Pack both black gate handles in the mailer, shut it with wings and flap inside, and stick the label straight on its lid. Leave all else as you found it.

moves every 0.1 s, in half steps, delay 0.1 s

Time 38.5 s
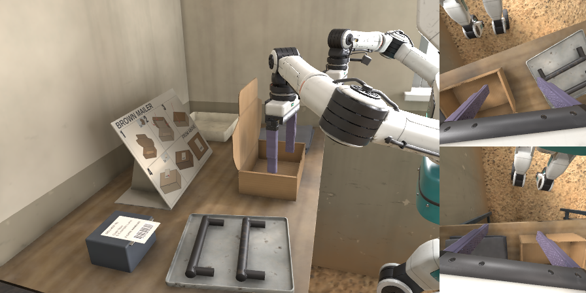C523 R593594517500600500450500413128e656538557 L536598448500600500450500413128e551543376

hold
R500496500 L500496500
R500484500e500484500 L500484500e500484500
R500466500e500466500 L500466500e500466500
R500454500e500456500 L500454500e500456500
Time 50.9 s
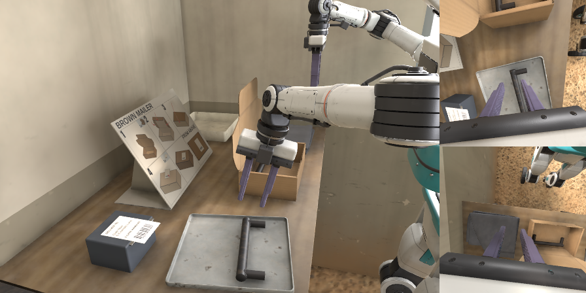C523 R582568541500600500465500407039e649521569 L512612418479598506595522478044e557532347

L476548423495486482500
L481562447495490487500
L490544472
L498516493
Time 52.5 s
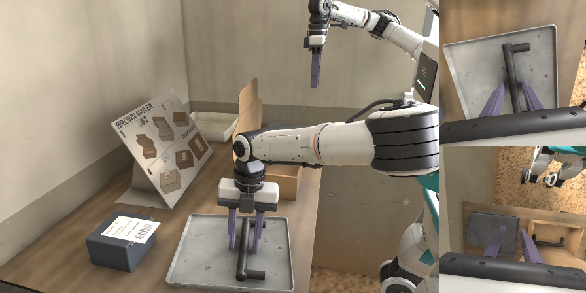C523 R582568541500600500465500407039e649521569 L507633403492600501599508487044e556542346

L500500500500500500460
L500500500500500500460
L500500500
L501500499500500500471
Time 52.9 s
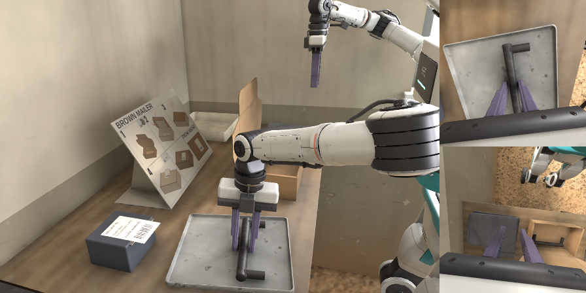C523 R582568541500600500464500407039e649521569 L506633403491600501599509487022e557542346

hold
L500492500
L504454498
L507410498e513464482
L511390502e515456484
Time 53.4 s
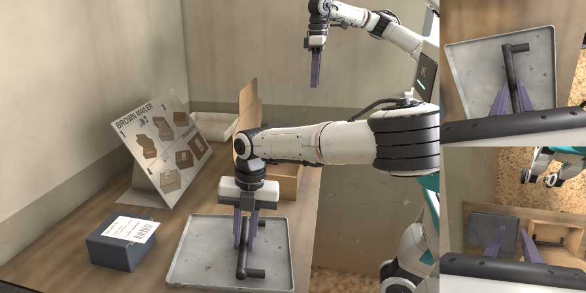C523 R582568541500600500465500407039e649521569 L507627402491600501599509486022e558538344

L513394512e508458497
L522426544500502500500
L532458578500506500500
L538482595499506499500
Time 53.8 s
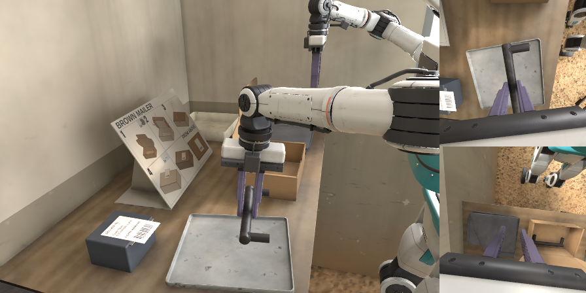C523 R582568541500600500465500407039e649521569 L511608409491600502599509485022e557531347

L538494603500506500500
L538500603500506500500
L537498602501508499500e476486576
L537498602501508499500
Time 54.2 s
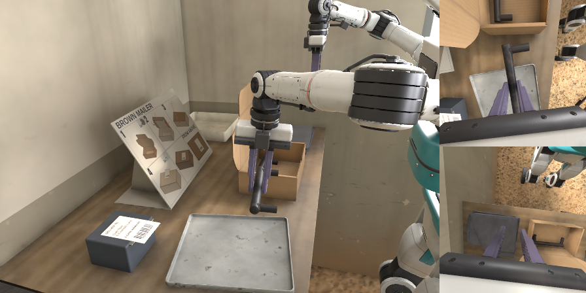C523 R582568541500600500464500407039e649521569 L518607428491600501598509481022e552530358

L540498602501506501500
L540500602501506501500
L537500602501506501500
L537498602501506499500
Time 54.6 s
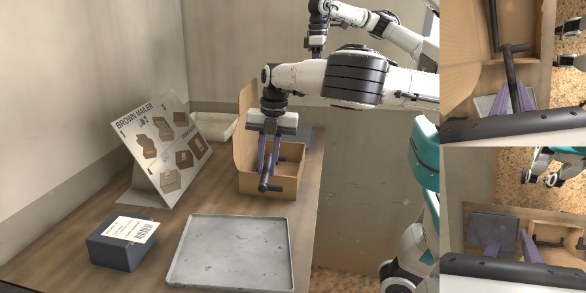C523 R582568541500600500465500407039e649521569 L527607450491600501597509476022e549528377

L538498600501506499500
L540498602501508501500e511498592
L538498603501508501500e518498595
L537498602501506501500
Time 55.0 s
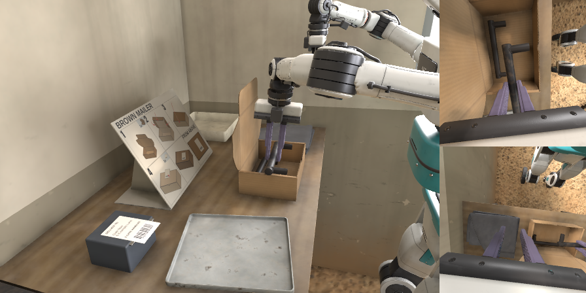C523 R582568541500600500465500407039e649521569 L535607473492600502596508472022e549528398

L535500595501506501500
L522500559
hold
L499496499
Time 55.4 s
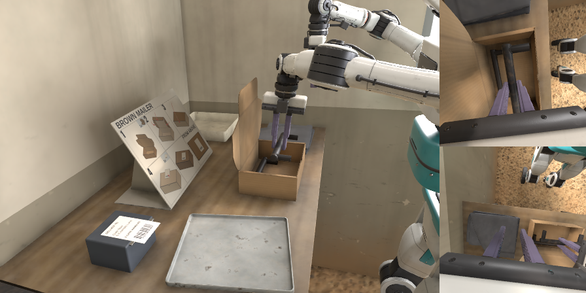C523 R582569541500600500464500407039e649521569 L542607491491600502594509468022e555530416

L499498499501500499500
L500498500
L500506500
L500540500
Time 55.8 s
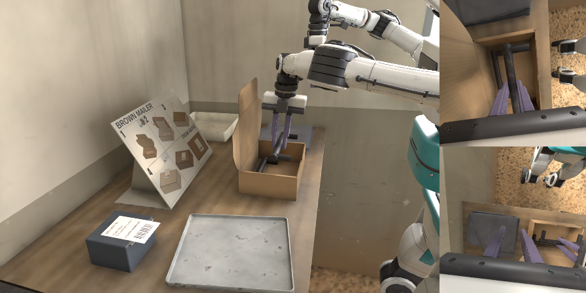C523 R582568541500600500465500407039e649521569 L542607491492600503594509468022e554530415

L500580500
L501598499
L500594500
L499572499
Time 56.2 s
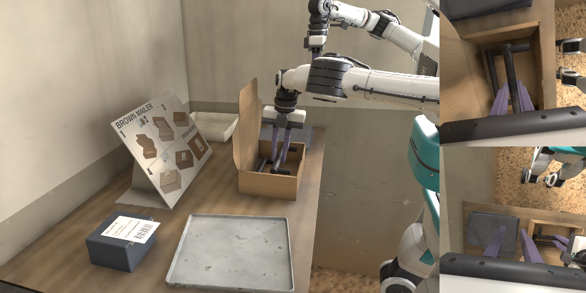C523 R582568541500600500465500407039e649521569 L542621491492600503594508468022e554538416

L497548500500500500512
L497524500
L500508500
hold
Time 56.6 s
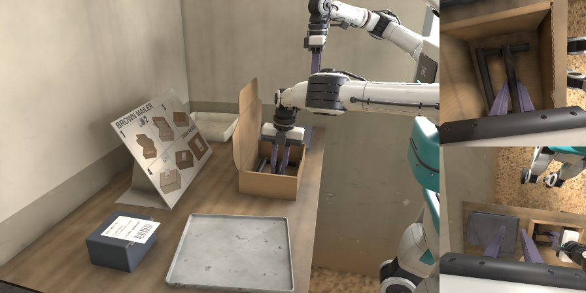C523 R582568541500600500464500407039e649521569 L542633491492600502594508468022e554544418

hold
hold
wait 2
L501454499
L504408498
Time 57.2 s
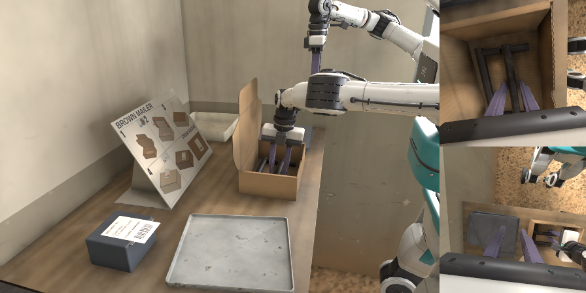C523 R582568541500600500465500407039e649521569 L542633491492600503594508468034e554544418

L504388496
L500394489500500500497
L486406468500500497500
L472418445498500496500
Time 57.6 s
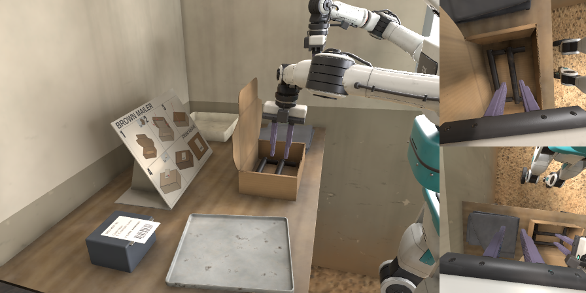C523 R582568541500600500465500407039e649521569 L542611490491600503594509468034e553533414

L462428429500500494500e487462434
R496496499500504500500 L459432427500500494500e490468431
R473484491499526501500 L457434425498500493500e494472435
R447470481497550506500 L457434425498500493500
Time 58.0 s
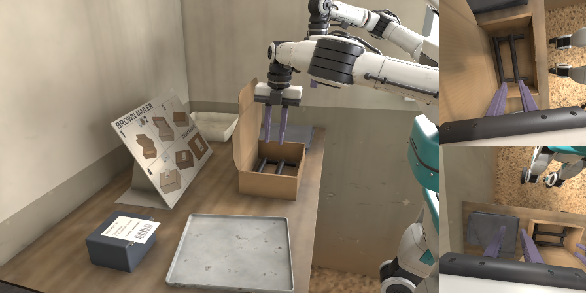C523 R582568541500600500463500407039e649521569 L535595476495600504594506468031e551524400

R437464474497560506500 L456436424500500494500
R437464474497562506500 L454438425500500494500
R435464476498562509500 L441444437498500496500
R434464477498562509500 L425456455498500496500
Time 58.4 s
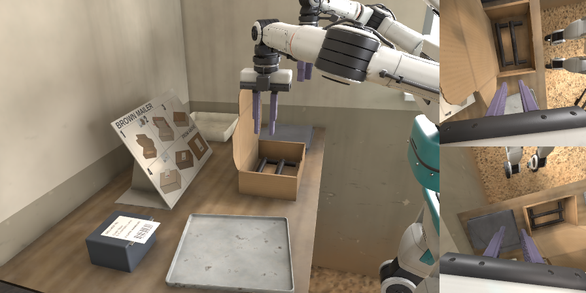C523 R570561536496600499429497430039e639516563 L525580460499600504595502468031e551520387

R435466479496560507500 L410478483
R437470477497556506500e460470458 L407498504
R431474475499558507500 L437506510
R421476468498560509500 L475504507
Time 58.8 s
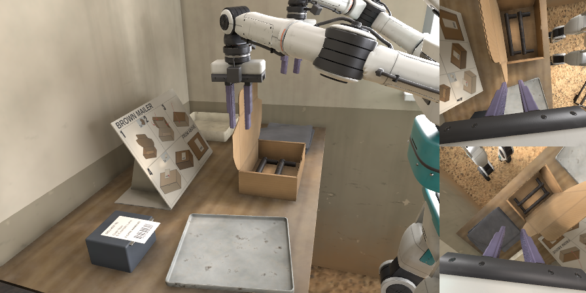C523 R554553531491600500404491473039e626508552 L505575455502600504595499468031e551521397

R413482458498558509500
R409492454499554507500
R406502454499548507500
R409508454497542506500
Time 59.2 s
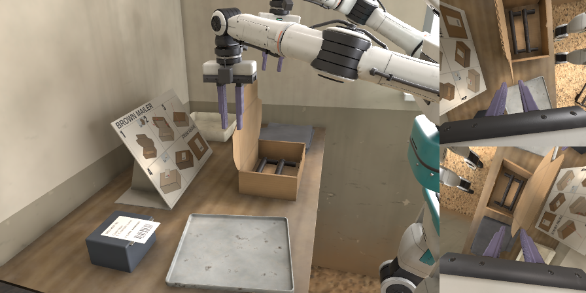C523 R537550523487599503402487511039e615506539 L504575455501600503595500468031e551521397

R436506466499528504500
R472504486
hold
hold
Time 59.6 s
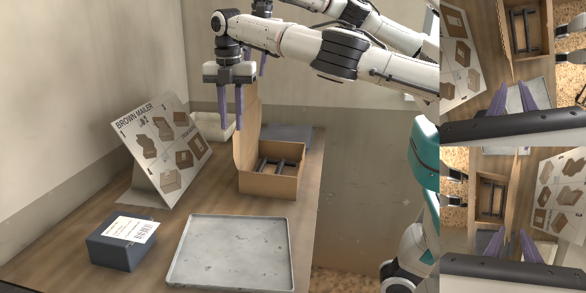C523 R524551516486599505407485532039e604508523 L503575455501600503595500468031e551521397

R500528500
R501554499
R501566501
R501558501500500500494
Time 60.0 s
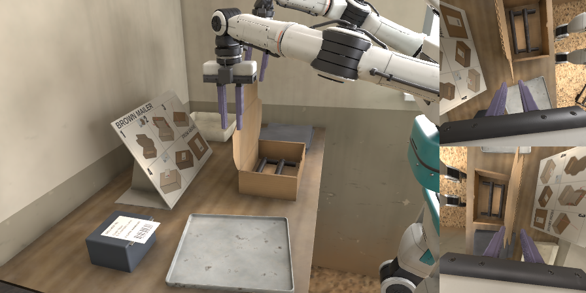C523 R524557516485599505406484532039e605510528 L504575455501600503595500468031e551521397

R503536500
R501512499
hold
hold
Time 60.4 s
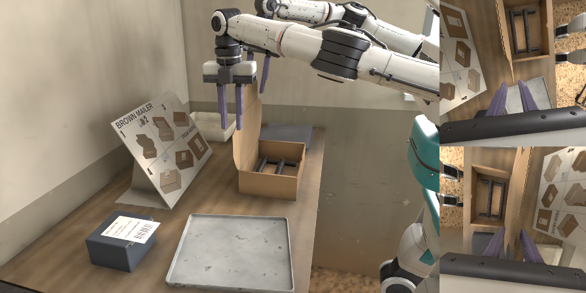C523 R524565516485599505407484532033e605513532 L504575456501600503595500468031e551521397

R500500500500500500494
hold
R500500500500500500494
hold
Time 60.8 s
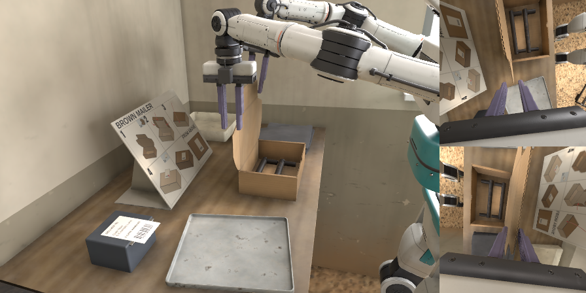C523 R524565516485599505406484532027e605513532 L504575456501600503595500468031e551521397

R500500500500500500494
hold
R500500500500500500494
hold
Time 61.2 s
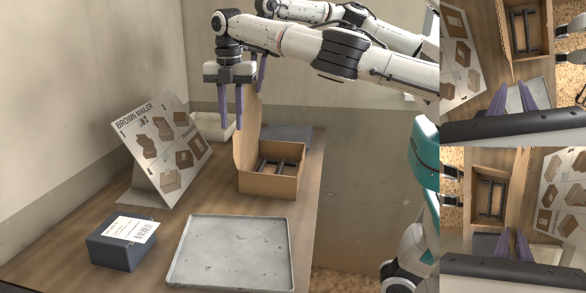C523 R524565516485599505407484532015e605513532 L504575456501600503595500468031e551521397

R500500500500500500497
hold
R499498501500500500497
hold
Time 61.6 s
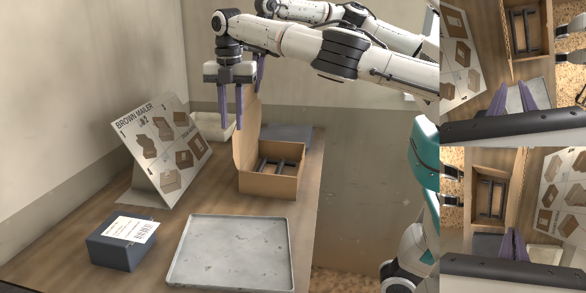C523 R524565516486599505406485532004e605513532 L504575456501600503595500468031e551521397

hold
R500498500500500503500
R506502500503500508500
R510506498505500515504e533482538
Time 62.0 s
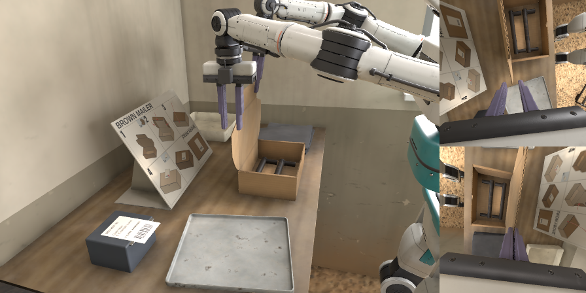C523 R524565516486599505406485532002e605513532 L504575456501600503595500468031e551521397

R511508497508500527500
R510508498513500536500
R510510498516500545500
R511512500516500547500
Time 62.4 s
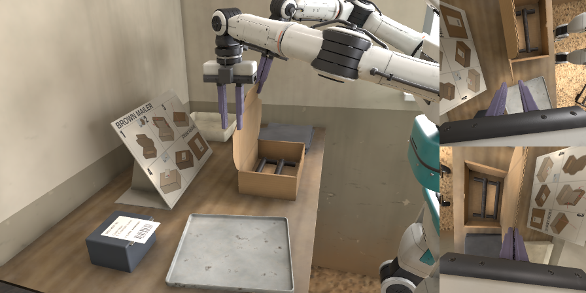C523 R527565515468594511411466530002e615509542 L504575456501600503595500468031e551521397

R513514498518500549500
R511516500518500549500
R510518498518500546500
R507518498516500545500
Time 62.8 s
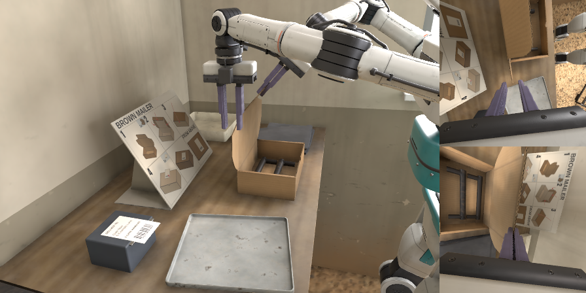C523 R529567514435573523431431524002e627506551 L504575456501600503595500468031e551521397

R507518498514500538500
R504516498511498529500
R501514499506498520500
R500510500503500508500e491506498
